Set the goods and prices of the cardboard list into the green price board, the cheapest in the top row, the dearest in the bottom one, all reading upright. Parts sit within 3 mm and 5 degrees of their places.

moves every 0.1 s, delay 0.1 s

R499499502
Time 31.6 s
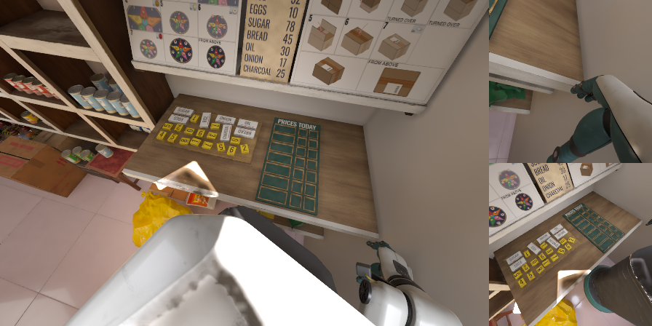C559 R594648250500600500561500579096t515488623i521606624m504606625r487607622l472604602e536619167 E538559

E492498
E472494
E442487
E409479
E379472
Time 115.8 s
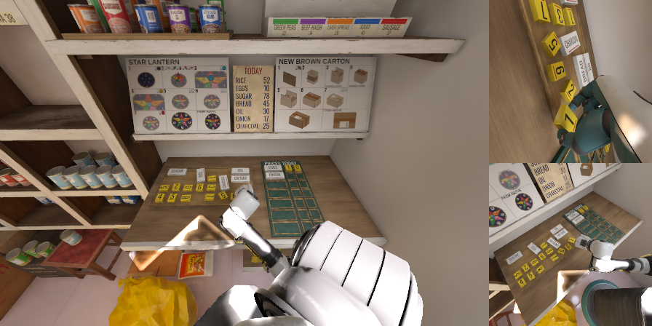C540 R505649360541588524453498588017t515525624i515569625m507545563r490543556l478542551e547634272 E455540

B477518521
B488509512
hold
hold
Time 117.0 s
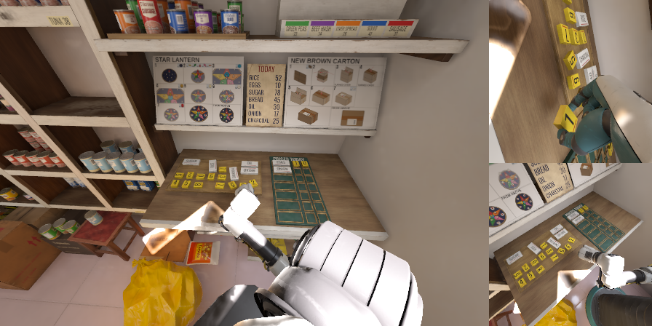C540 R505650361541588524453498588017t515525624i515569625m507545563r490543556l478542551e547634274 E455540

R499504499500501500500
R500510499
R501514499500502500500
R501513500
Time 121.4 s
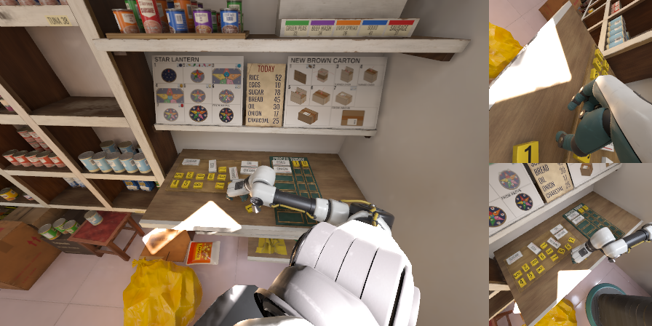C540 R490650365501596529400498508023t515520624i515573625m507543574r490540566l479539560e580601306 E455540

R500498501494481500500
R502498500493480500500
R507499499492481499500
R511498498491481498500
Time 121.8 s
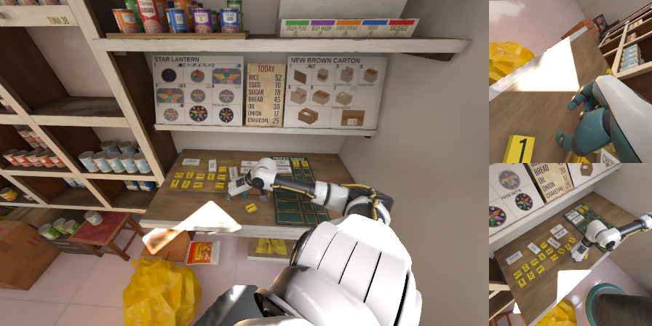C540 R491650365495598520402498483023t515520624i515573625m507543574r490540566l479539560e580593314 E455540

R520498495490482497500
R528498493489483496500
R532498492489487496500
R530498492491491496500
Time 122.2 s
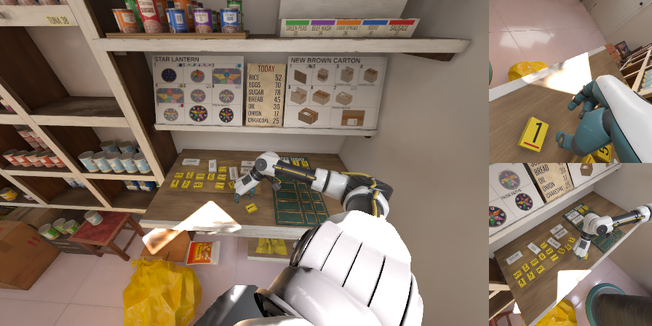C540 R500650363495600506408498461023t515520624i515573625m507543574r490540566l479539560e579587318 E455540

R520498494494495497500
R509499497
hold
R499499499500500500500
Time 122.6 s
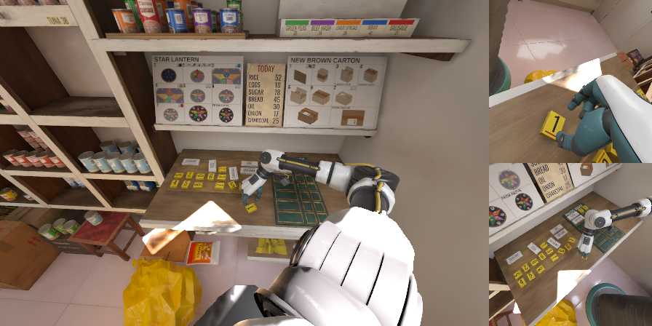C540 R506649361498600499411498455023t515520624i515573625m507543574r490540566l479539560e581580321 E455540

hold
hold
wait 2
R500504500t500494500i500506500
R500510500500499500500t500493500i500507500
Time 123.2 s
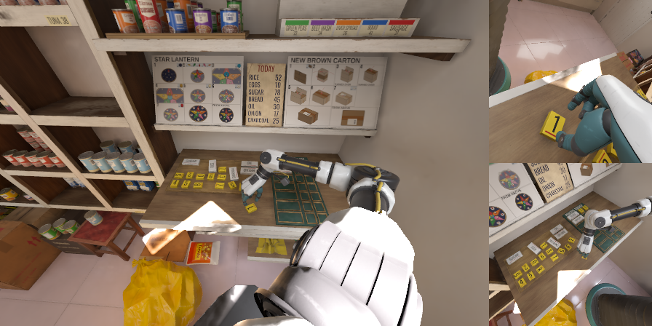C540 R506650361498600499411498455023t515520624i515573625m507543574r490540566l479539560e581580321 E455540

R500513499
R500513499
R500511499
R499511499
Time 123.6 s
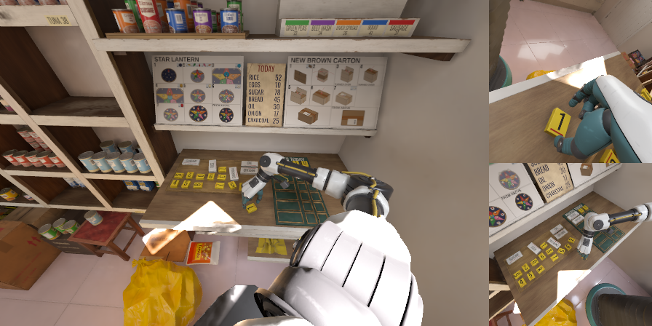C540 R507655361498600499411498454033t515514624i515580625m507543574r490540566l479539560e579587319 E455540

R499510499
R499509499
R499507499
R499506499
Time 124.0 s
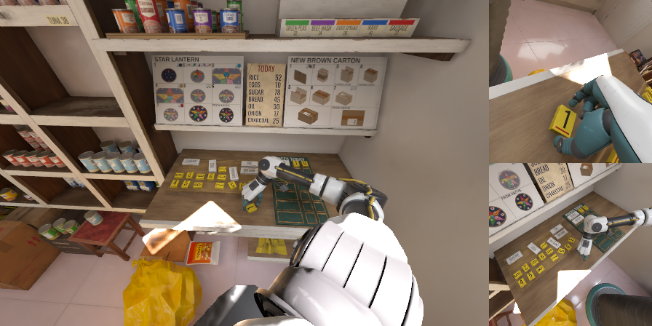C540 R507659361498600499411498454033t515514624i515580625m507543574r490540566l479539560e577592317 E455540

hold
hold
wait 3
R500498499
hold
